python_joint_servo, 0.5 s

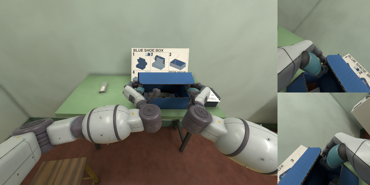R joints 76 54 -56 129 -23 -88 161, 772 -260 927, 96 24 -15, 25 -96 9, 0, tips 23 50 153, 28 68 154, 7 66 153. L joints 94 28 -78 120 -25 -111 161, 773 26 924, 96 -22 -16, -24 -97 -8, 0, tips 25 -49 153, 32 -67 154, 6 -65 153. Torso joints 289. Base. Head 2 37. Camera 261 3 1253, 80 3 -60, 3 -100 0
right.servo_j([1.326, 0.951, -0.986, 2.252, -0.393, -1.533, 2.815])
right.gripper.move(0.000)
right.move_thumb(0.023, 0.050, 0.153)
right.move_index(0.028, 0.068, 0.154)
right.move_middle(0.007, 0.066, 0.153)
left.servo_j([1.636, 0.481, -1.365, 2.090, -0.445, -1.942, 2.817])
left.gripper.move(0.000)
left.move_thumb(0.025, -0.049, 0.153)
left.move_index(0.032, -0.067, 0.154)
left.move_middle(0.006, -0.065, 0.153)
torso.move(0.289)
base.move(0.000, 0.000, 0.000)
head.move(0.035, 0.645)

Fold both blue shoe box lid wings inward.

right.servo_j([1.238, 0.928, -0.927, 2.244, -0.439, -1.500, 2.795])
right.move_thumb(0.023, 0.049, 0.153)
right.move_middle(0.007, 0.067, 0.153)
left.servo_j([1.554, 0.474, -1.327, 2.079, -0.513, -1.898, 2.787])
left.move_thumb(0.025, -0.048, 0.153)
left.move_index(0.031, -0.068, 0.154)
left.move_middle(0.006, -0.066, 0.153)
